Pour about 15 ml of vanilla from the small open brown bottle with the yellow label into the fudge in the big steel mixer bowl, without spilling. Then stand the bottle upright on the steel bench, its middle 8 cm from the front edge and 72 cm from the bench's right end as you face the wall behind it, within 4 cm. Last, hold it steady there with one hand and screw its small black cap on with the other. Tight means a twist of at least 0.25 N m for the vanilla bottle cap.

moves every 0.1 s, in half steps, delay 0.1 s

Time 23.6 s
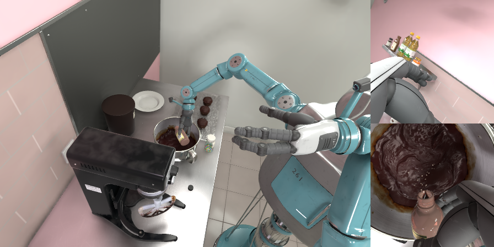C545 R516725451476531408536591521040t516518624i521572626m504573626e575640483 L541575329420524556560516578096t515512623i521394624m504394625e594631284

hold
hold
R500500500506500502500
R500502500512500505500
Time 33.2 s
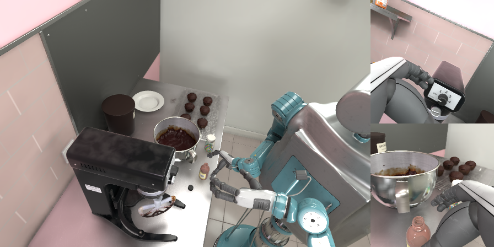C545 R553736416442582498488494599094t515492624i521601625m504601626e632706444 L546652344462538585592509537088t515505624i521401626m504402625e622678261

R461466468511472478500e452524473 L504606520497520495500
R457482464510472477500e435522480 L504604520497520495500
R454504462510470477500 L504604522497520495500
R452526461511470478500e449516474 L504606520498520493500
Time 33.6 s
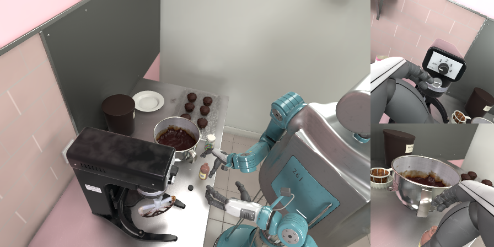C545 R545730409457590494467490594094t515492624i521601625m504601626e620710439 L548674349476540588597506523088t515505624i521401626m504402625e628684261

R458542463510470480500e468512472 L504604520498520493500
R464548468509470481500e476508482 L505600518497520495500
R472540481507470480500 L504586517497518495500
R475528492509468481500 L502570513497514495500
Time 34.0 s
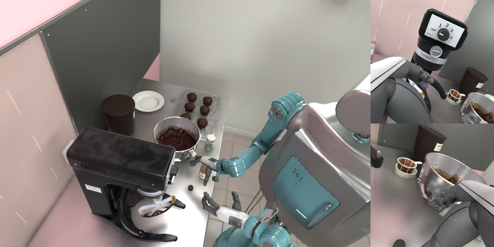C545 R537739402473596494446490583094t515492624i521601625m504601626e613712435 L549696353491542590600502509088t515505624i521401626m504402625e629684260

R479516497509468481500 L501548511497510497500
R483510498509470481500 L502530507
R484508500509470481500 L500512503
R485512502507470483500 L502504501
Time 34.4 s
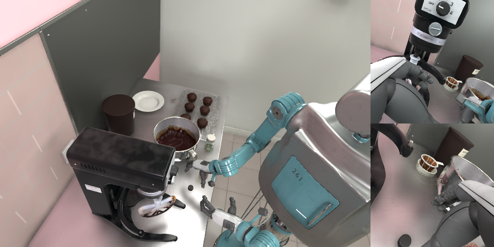C545 R533743401488599496427494568094t515492624i521601625m504601626e606711438 L550705355497544590600500503088t515505624i521401626m504402625e627683261

R486520504506474484500
R489528504506480487500 L500500500
R496528502504488493500
R499524502
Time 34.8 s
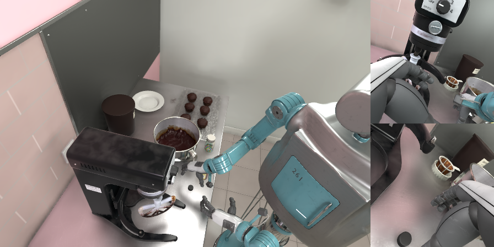C545 R531748402500600500416500555094t515492624i521601625m504601626e603710441 L550705355497544590600500503088t515505624i521401626m504402625e627683261

R500514500501498498500
Re496498505
hold
hold
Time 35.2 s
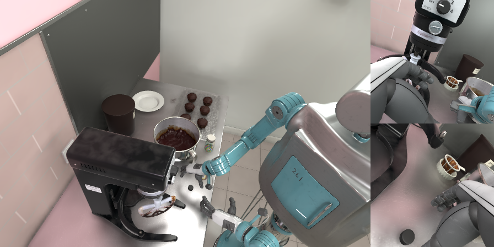C545 R531750402501600501415500553094t515492624i521601625m504601626e602710442 L550705355497544590600500503088t515505624i521401626m504402625e627683261

hold
Ri499501500m500493499
Rt500498499i497502499m500471493
Rt500497499i495503499m501449472
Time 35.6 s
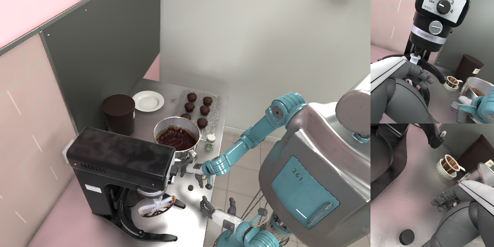C545 R531750402500600500415500553092t515492624i521602625m504597625e602710442 L550705355497544590600500503088t515505624i521401626m504402625e627683261

Rt500496499i495504499m502453457
Rm502474462
Rm501492479
Rm500498492
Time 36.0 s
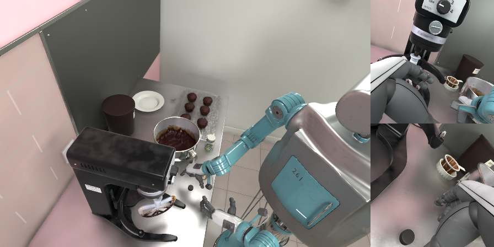C545 R531750402500600500415500553072t515488623i516605624m506544582e602710442 L550705355497544590600500503088t515505624i521401626m504402625e627683261

Rm500500494
R500502500t500502501i500497501m500500496
R500508500t500508501i500492501
R501516498t500512501i500487501
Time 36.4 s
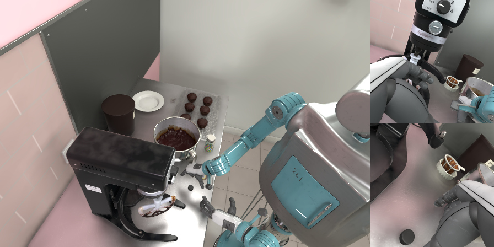C545 R531750402501600500415500553069t515489623i515603625m506544575e603710442 L550705355497544590600500503088t515505624i521401626m504402625e627683261

R501522498t500513501i500490500
R501526498499502502500i500494499
R503528500i500493499
R503526500t500503498i500490500
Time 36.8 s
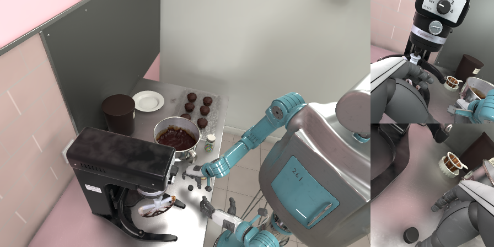C545 R531755402500600500416500554048t515504626i515590626m506544574e604710441 L550705355497544590600500503088t515505624i521401626m504402625e627683261

R501524498t500507499i500489500
R500522497t500510500i500490500
R500520500t500511500i500495500
R500518500t499500500i500499500
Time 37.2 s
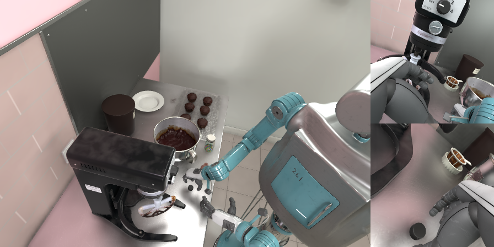C545 R532760401500600500416500554034t515511625i516577626m506544574e605711440 L550705355497544590600500503088t515505624i521401626m504402625e627683261

R500516500t500504500i500493499m500500499
R500516500t500500499i500498500m501500500
R500516500t500504500m501500500
R500516500t500505500m500500501
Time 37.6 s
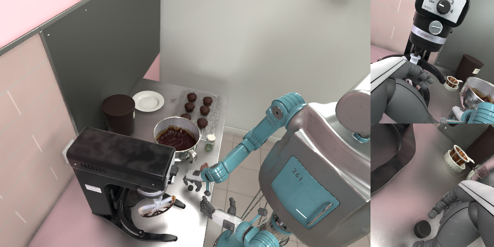C545 R532764402500600500416500554028t515515624i516573625m506543574e605711440 L550705355497544590600500503088t515505624i521401626m504402625e627683261

R500512500t500508500i500493499m499500499
R500510500t500502500i499500500m499500500
Rt500501500
Rt500499500i500504500
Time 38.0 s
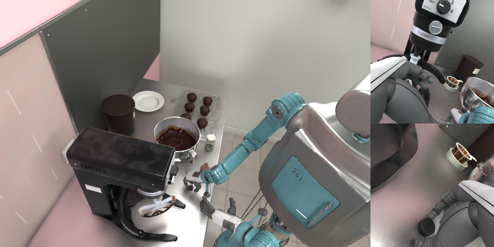C545 R532766402500600500416500554022t515520624i515571625m506543574e606711439 L550705355497544590600500503088t515505624i521401626m504402625e627683261

Ri500504500
hold
Rt500502500i499498500
R499502502t500505500i500496500
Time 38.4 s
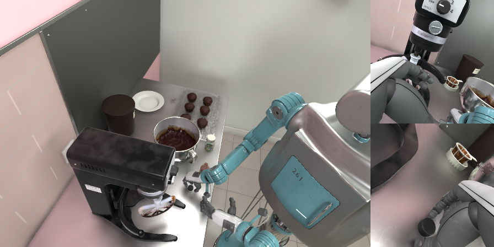C545 R532766401500600500416500554024t515520624i515574625m506543574e606711439 L550705355497544590600500503088t515505624i521401626m504402625e627683261

R497502503
R497502503t500505500i500495500
Rt500504500
Rt500504500i500495500
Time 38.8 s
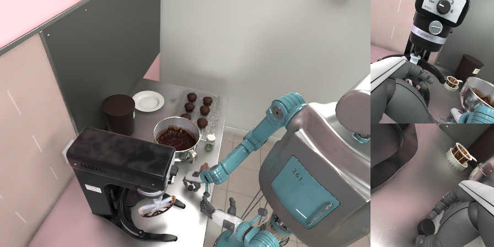C545 R531766402500600500416500554017t515525624i515570625m506543574e605711439 L550705355497544590600500503088t515505624i521401626m504402625e627683261

Rt500504500i500495500
Rt500504500i500495500
R500500500t500504500i500494500
R500496500t501505498i501492498m500500499
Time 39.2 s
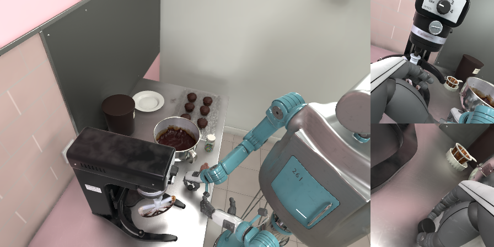C545 R531766402500600500416500554012t515528625i515568626m506543574e605711439 L550705355497544590600500503088t515505624i521401626m504402625e627683261

R502490501t501513496i502486495m500500497e495498509
R502478501t502519493i503481493
R500464500500498500500t501513496i502488496m500500497
R502442501498488499500t501508498i501494499m500500497
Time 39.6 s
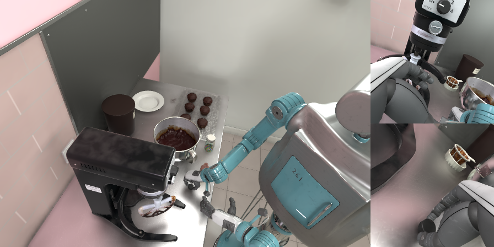C545 R531762402500600500416500554010t515529624i516565625m506543571e604710441 L550705355497544590600500503088t515505624i521401626m504402625e627683261

R502424504498474499500m500500497
R504418511500452500500m500500497
R508422515500430500500t501509498i501490497m500500497e480438608
R510434516500416500500t500511497i501488496m500500497e474414624
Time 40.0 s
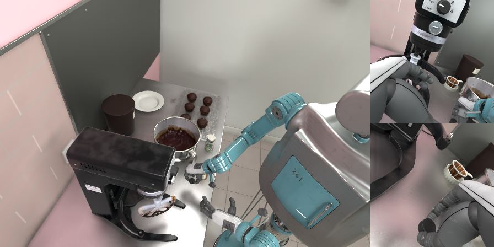C545 R532747403500600499405500531011t515529624i516566625m506544568e602703456 L550705355497544590600500503088t515505624i521401626m504402625e627683261

R511448515500412500500t501513497i502486496m501500497e471396621
R511458512500414500500t501515496i502485496m500500497e464380610
R511462515500414500500t501517495i502484495m500501498e455362596
R511468515498414499500t501518494i502482494
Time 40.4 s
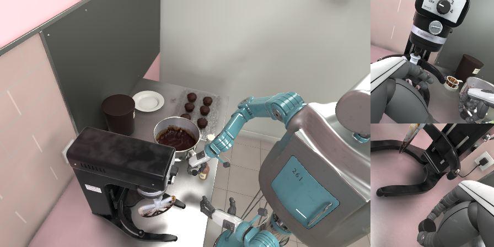C545 R534736406500600500405500469010t515530624i516565625m506544564e595679479 L550705355497544590600500503088t515505624i521401626m504402625e627683261

R511472515498416499500t502518494m500501499
R512476513498424499500e454378528
R512480511498430499500e469420510
R514486512500434500500e480450504
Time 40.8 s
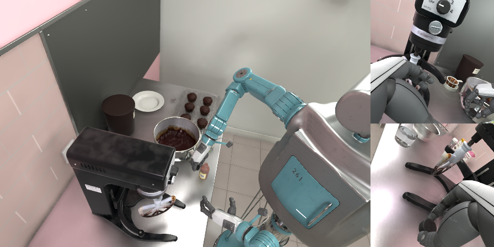C545 R537730409500600500438500422010t515530624i515565625m506545563e585653486 L550705355497544590600500503088t515505624i521401626m504402625e627683261

R518498516500436500500e492480501 Le494490495
R522508517500436500500e503508500
R522508517500430500500e502530494
R521504516500420500500e485524490
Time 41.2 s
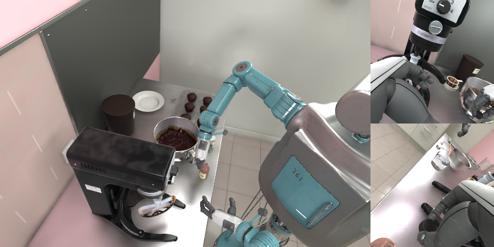C545 R541730413500600500480500402010t516530624i515565625m506545563e585653486 L550705355497544590600500503088t515505624i521401626m504402625e626682260

R516500512498426499500e467502487
R511500509498442499500e457480486
R506500508500454500500t501514496i503486496e454466486
R506500508500460500500t500508498i502492498e458470484
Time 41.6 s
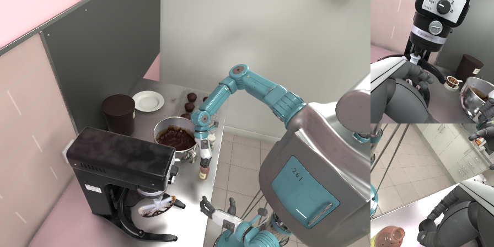C545 R544730415500600499528499404010t516530624i515565625m506545563e577651483 L550705355497544590600500503088t515505624i521401626m504402625e626682260

R508500509500458500500t500506498i501493498e472494486
R506500511500454500500
R508500509500450500500
R509500508500446500500
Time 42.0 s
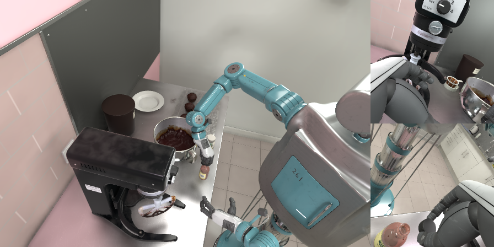C545 R545730417500600499557499418012t515529624i515565625m506545563e574656480 L550705355497544590600500503088t515505624i521401626m504402625e626682260

R509500511502436501500
R511500512502426501500
R509500514502430501500t501510498i502491498
R508500512500442500500t501512497i502489497
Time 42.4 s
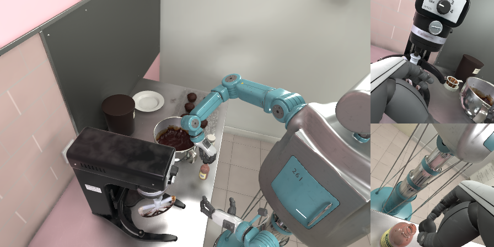C545 R547730419500600499588500453012t515529624i515565625m506545563e571666475 L550705355497544590600500503088t515505624i521401626m504402625e626682260

R506502508501460498500t501510498i501491498
R505504504501476498500t500507498i500493498
hold
hold
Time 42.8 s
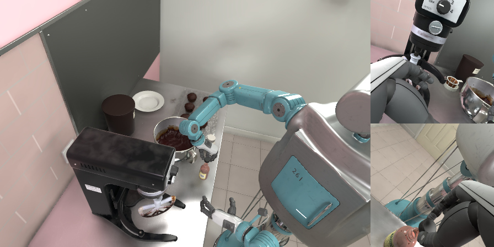C545 R548731421500600499598499478011t515529624i515566625m506545563e569669473 L550705355497544590600500503088t515505624i521401626m504402625e626682260

hold
hold
L500504500e503510503
L500510500e506520505
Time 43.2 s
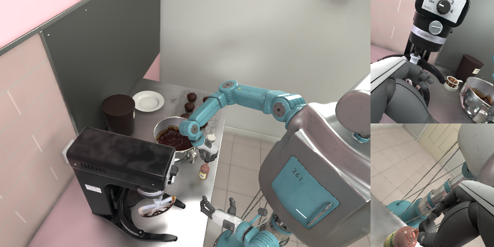C545 R548731421501600500597499478011t515529624i515566625m506545563e569669473 L550705355497544590600500503088t515505624i521401626m504402625e626682260

Re499502504 L500514500e508530507
R500498500e498504506 L500518500e508536507
R500498500e496508507 L500524500e506542505
Re496510507 L500530500e505546507
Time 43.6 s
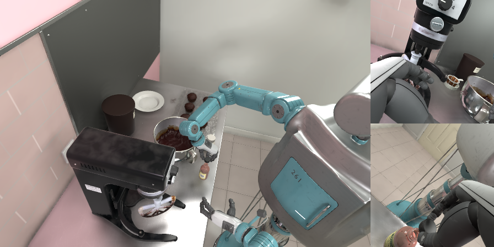C545 R548731421500600500597499478011t515529624i515566625m506545563e569670474 L550708355497544590600500503088t515505624i521401626m504402625e628690262

Re496512507 L500534500e505550507
Re495512509 L500538500e505554507
Re495512509 L500540500e505558507
Re493510508 L500542500e505558507
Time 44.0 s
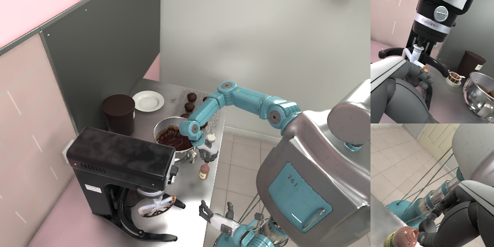C545 R548731421500600500597500478011t515529624i515566625m506545563e568673475 L550716355498544590600500503088t515505624i521401626m504402625e629701263

Re493510508 L500544500501500498500e506560508
Re493508508 L500544500e506560508
Re495506506 L500544500e505560507
Re495504506 L500544500e503558508
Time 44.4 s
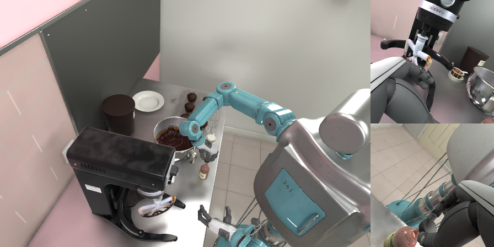C545 R548731421500600500597500478011t515529624i515566625m506545563e566674477 L550725355498543590600500503088t515505624i521401626m504402625e630713265

R500500500500500500500e495500506 L500542500e503558508
Re493492505 L500538500e502556507
Re495484503 L500538500e502554507
Re494478500 L500534500e503548508
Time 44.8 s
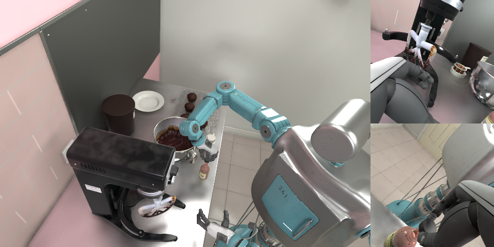C545 R548731421500600500597500478011t515529624i515566625m506545563e565673478 L550734355498543590600500503088t515505624i521401626m504402625e631725266

R500502500e496476499 L500528500e503542508
Re497480497 L500522500e503536508
Re500486497 L500520500e503530508
L500514500e503522508
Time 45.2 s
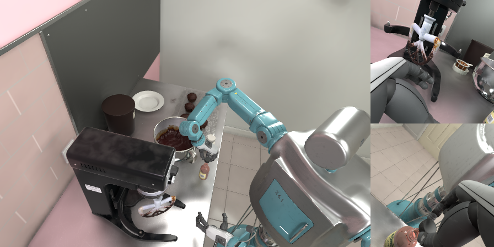C545 R548731421500600500597500478011t515529624i515566625m506545563e564668477 L550740355498543590600499503088t515505624i521401626m504402625e632733268

Le503516508
hold
hold
L500502500499500502500
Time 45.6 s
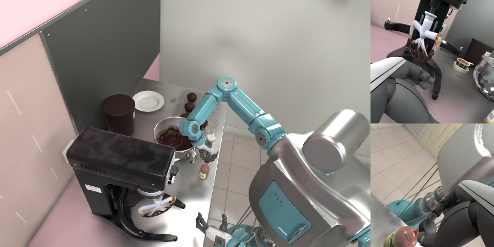C545 R548731421500600500597500478011t515529624i515566625m506545563e564668477 L550741355498543590600500503088t515505624i521401626m504402625e632735269

L500502500
hold
Le494492492
Le483470471
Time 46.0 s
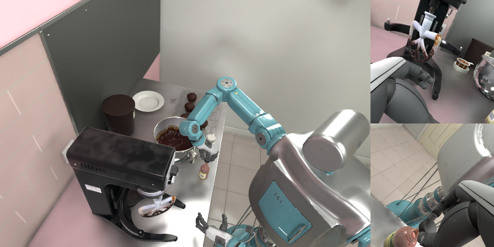C545 R548731421500600500597500478011t515529624i515566625m506545563e564668477 L550741355498544590600500502088t515505624i521401626m504402625e632735268

Le470452458
Le466446457
Le468448464
Le470450471
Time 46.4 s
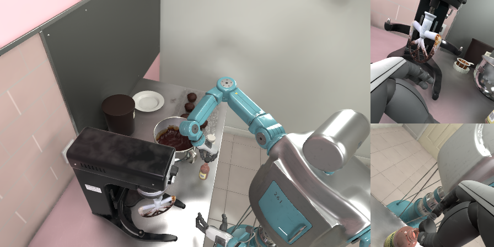C545 R548731421500600500597500478011t515529624i515566625m506545563e564668477 L550741355497544590600500503088t515505624i521401626m504402625e626724260

Le470452476
Le472454481
L499500504t500494500i500505500m500505500
L501502514e486492504
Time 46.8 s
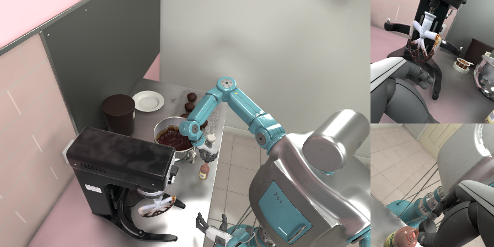C545 R548731421500600500597500478011t515529624i515566625m506545563e564668477 L550741355497544590600500503088t515505624i521402626m504402625e621716256

L502504531501500498500t500495500i500504500m500505500e490514520
L500506551t500496500i500504500m500505500e488534540
L499508574500498500500t500496500i500501500m500501500e488550562
L500510594500496500500t500486501i500508501m500504500e485558580
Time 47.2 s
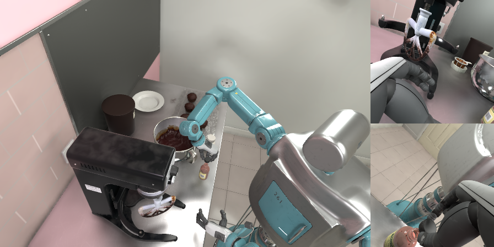C545 R548731421500600500597500478011t515529624i515566625m506545563e564668477 L550742363498544590600500503074t515498624i521408626m504409625e618722264

L500512606502496501500t500499500i500499500m500501500e482554593
L500514609502494501500t500491500i500506500m500504500e482546599
L500512609t500506499i500499499m499500500e488540604
L500512609501496498500m500499500e493534608
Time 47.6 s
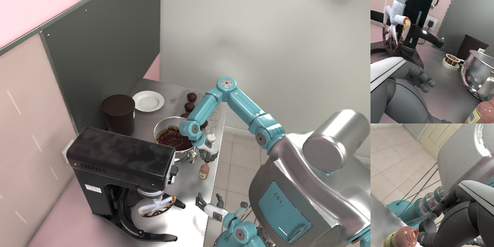C545 R548731421500600500597500478011t515529624i515566625m506545563e564668477 L550745385495543590600500506063t515490625i521412626m504411625e615732284

L501512602501496498500m500499500e488518596
L500510588500496500500e488508580
L500508567e494506564
L501504544500498500500e501504544
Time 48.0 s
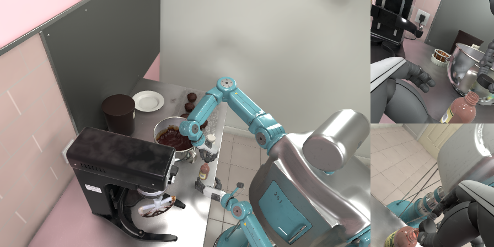C545 R548731421500600500597500478011t515529624i515566625m506545563e564668477 L549747405493542590600500508070t515496624i521411625m504410625e613735302

L502502525e502502525
Le502502510
hold
hold
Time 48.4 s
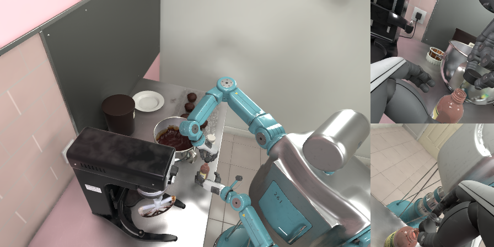C545 R548731421500600500597500478011t515529624i515566625m506545563e564668477 L550747410492542590600500509070t515496624i521411625m504410625e613735305

hold
Le494494495
Le477480487
Le463468481
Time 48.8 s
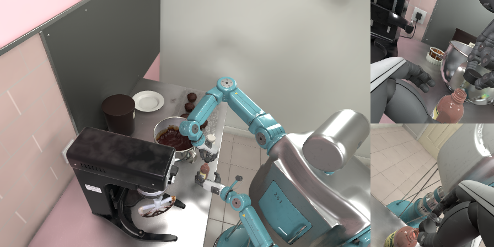C545 R548731421500600500597500478011t515529624i515566625m506545563e564668477 L550747410492542590600500509070t515496624i521411625m504410625e611733304

Le461462481
Le461458484
L500502503t500498500i500501500e470466492
L499508507t500491500i500505500m500503500e485484502
